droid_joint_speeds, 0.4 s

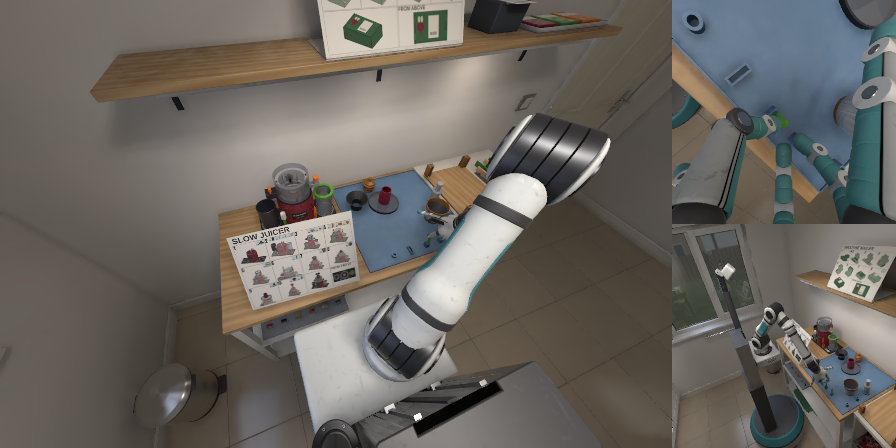R joints 63 30 119 49 28 -16, 368 -403 111, 40 0 -92, -1 -100 0, 19, tips 0 -18 146, 109 -35 133, 11 14 146, -10 14 146, -109 -35 133. Torso joints 777. Base. Head -20 52. Camera 12 159 857, 58 -21 -79, -34 -94 0

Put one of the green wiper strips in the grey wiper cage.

[-0.01, 0.01, 0.00, 0.01, -0.01, -0.01, 0.86, 0.000, 0.000, 0.000, -0.006, 0.001, 0.006, 0.000, 0.000, 0.000, 0.000, 0.000, 0.000, -0.006, -0.001, -0.008, 0.000, 0.000, 0.000, 0.000, 0.00, 0.00]
